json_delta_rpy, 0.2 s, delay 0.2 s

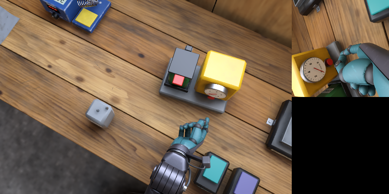R 75 -622 120, 34 -94 -1, -45 -15 -88, 0, tips 33 78 95, 29 110 115, 5 29 74, -8 26 69, -19 29 64. Camera 116 -395 878, 15 -25 -96, -87 -48 -1

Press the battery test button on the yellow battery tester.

{"arm": {"position": {"x": 5.2, "y": -21.9, "z": -4.9}}}
